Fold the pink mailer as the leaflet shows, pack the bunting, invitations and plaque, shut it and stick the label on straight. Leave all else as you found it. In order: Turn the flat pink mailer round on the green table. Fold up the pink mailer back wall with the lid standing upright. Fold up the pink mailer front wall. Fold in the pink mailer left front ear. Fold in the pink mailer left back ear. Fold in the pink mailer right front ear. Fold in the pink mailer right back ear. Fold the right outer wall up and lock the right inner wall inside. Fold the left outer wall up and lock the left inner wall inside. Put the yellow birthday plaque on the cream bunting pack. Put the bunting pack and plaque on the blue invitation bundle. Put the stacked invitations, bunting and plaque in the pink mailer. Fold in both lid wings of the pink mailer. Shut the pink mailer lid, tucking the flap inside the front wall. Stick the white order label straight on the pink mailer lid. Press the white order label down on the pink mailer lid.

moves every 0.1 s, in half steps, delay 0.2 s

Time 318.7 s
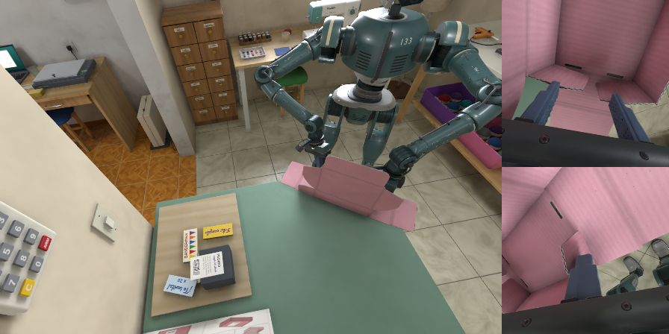C550 R564717417518593467441537572000e507643485 L612712379498600497549504587068e676622403

R568506500500500498500
R510504500497498488500
R446500490495498479500 L502532500
R407502498491498473500
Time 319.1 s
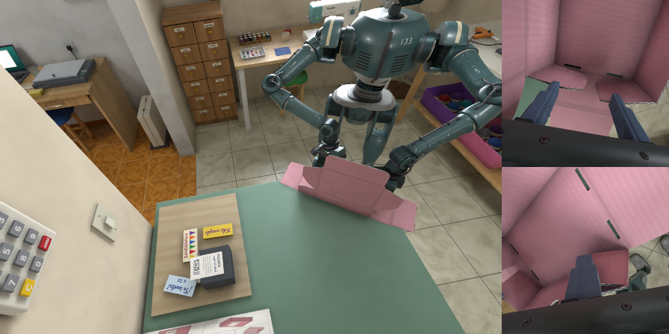C550 R577718414518593467441537572000e512646479 L612712379498600497549504587068e676622403

R402504512491496471500
R402508514493496473500
R400508502492496475500
R401510491492496475500
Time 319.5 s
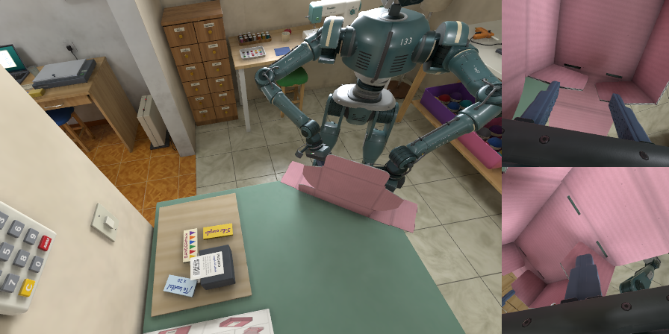C550 R563718415534586463447550568000e504644493 L612712379498600497549503587068e676622403

R405510482491496473500
R417508463491496471500
R430506443491496471500
R446504421493496481500
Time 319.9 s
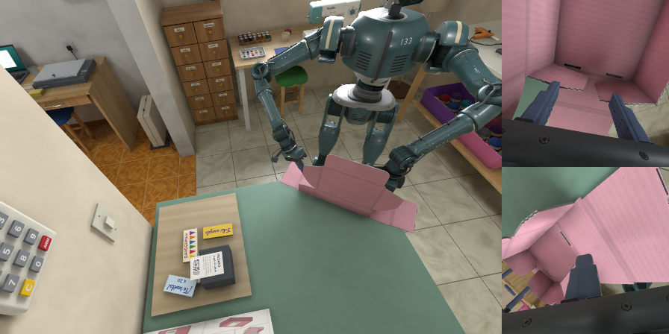C550 R540719415552575459457565563000e502647503 L612712379498600497549503587068e676622403

R460504411
R505506420
R549508447
R560504500e492492508
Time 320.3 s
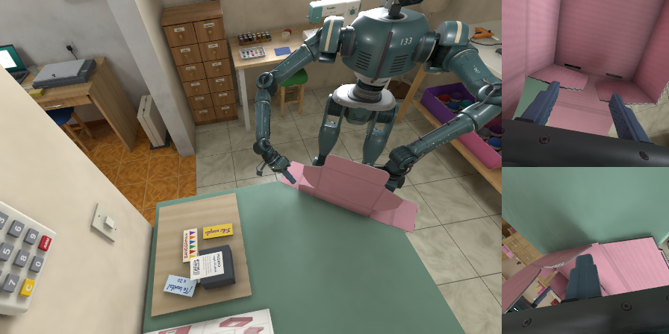C550 R530719399561566457464572560000e510653489 L612712379498600497549503587068e676622403

R547496542
R542492556499502506500
R553492547499500513500
R554494526499500523500
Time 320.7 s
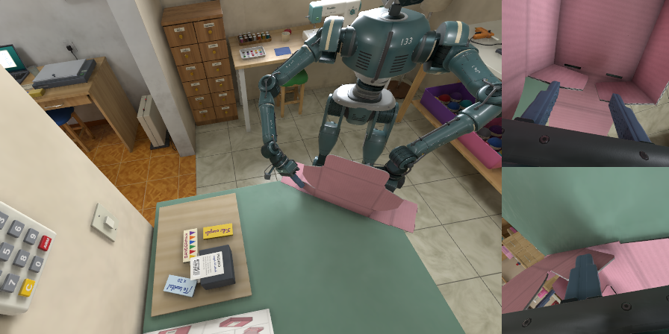C550 R540719399560567457463572560000e508652491 L612712379498600497549503587068e676622403

R546496511499500531500
R543498500498500535500
R543498492499500537500
R545500483499502537500
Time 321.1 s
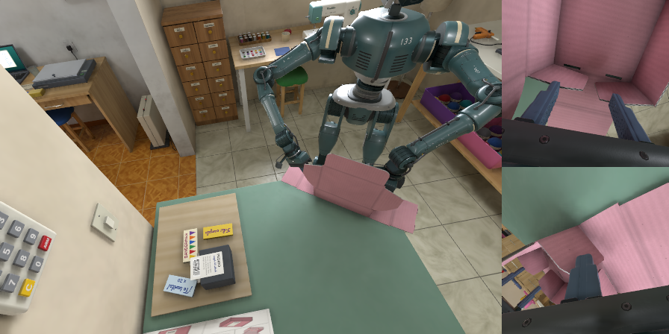C550 R550717406549575455453566559000e503644495 L612712379498600497549503587068e676622403

R542500477497502538500
R534502471497502538500
R526502465497502538500e535502440
R519504458497502538500
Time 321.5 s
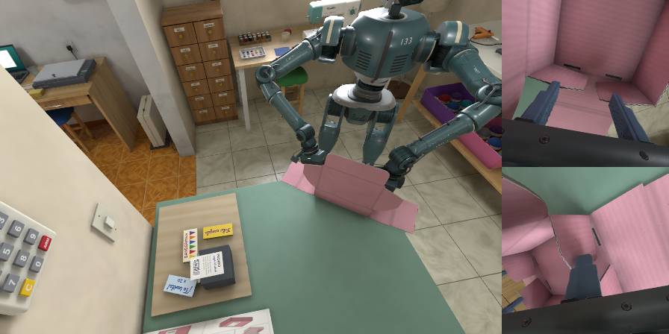C550 R561716403524585453435550558000e507639482 L612712379498600497549503587068e676622403

R514506455497502538500
R511508452497502538500 L504532499
R507508459498502533500
R501508506507504513500
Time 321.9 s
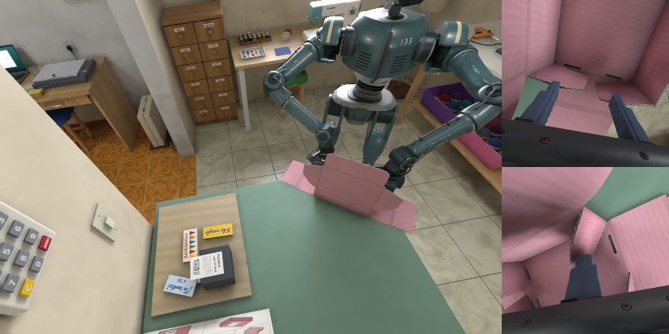C550 R565716396500587451425532558000e517640469 L612712379498600497549503587068e676622403

R493508555518506489500
R474508570525508475500
R459506561526510473500
R446504556524510473500
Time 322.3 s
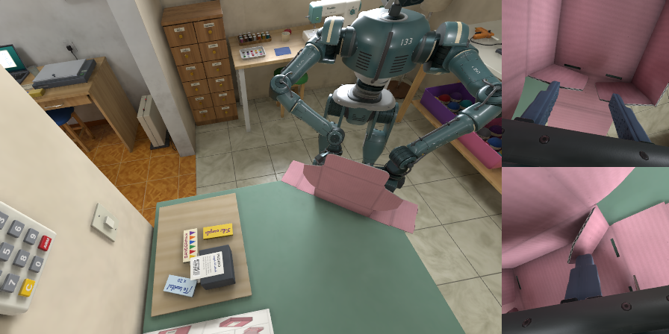C550 R565717398492589455424524561000e517640468 L612712379498600497549503587068e676622403

R439504560524510473540
R431504562524510473540
R427504563523510476540
R425504564520508481540
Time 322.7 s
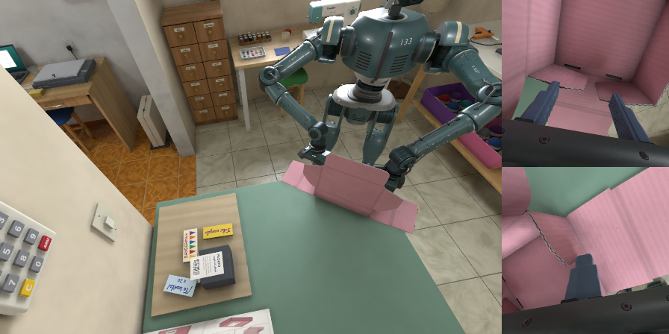C550 R555717411507596471434526570000e507637481 L612712379498600497549503587068e676622403

R427504563515506484540
R438508556508506482535
R448514550503506477500
R457520543499508471500
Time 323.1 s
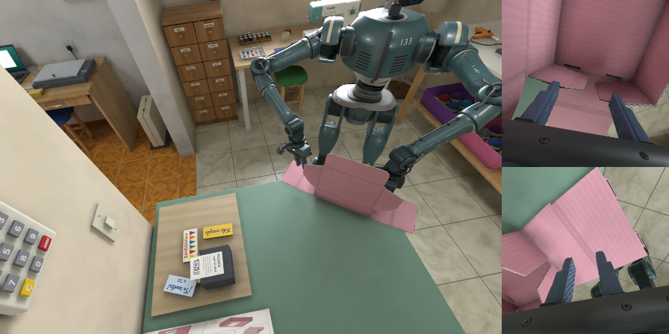C550 R538717427521596484443526578038e499634501 L612712379498600497549503587068e676622403

R464522540494510468500
R468522537494512466500
R468522537494512466500
R468522537494512466500
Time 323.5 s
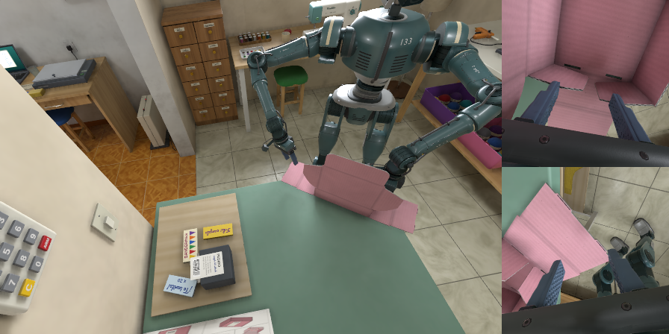C550 R530721438540589480455538580060e497635514 L612712379498600497549503587068e676622403

R469520534492510469500
R480512519495506481500
R493506504
hold
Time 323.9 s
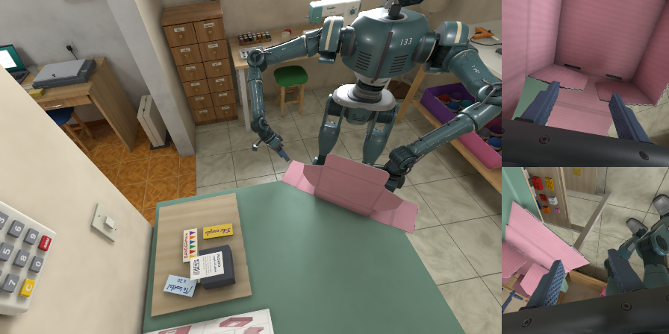C550 R524725445555579472470550581060e497637520 L612712379498600497549503587068e676622403

hold
R500502498500500500500
hold
R487524497500498500500
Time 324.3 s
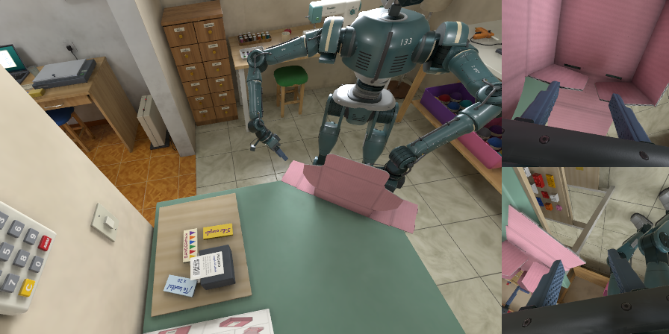C550 R523725446558576471472552581060e497638521 L612712379498600497549503587068e676622403

R466562496500496500500e508530465
R469594491502494500500
R500602482
R535584473
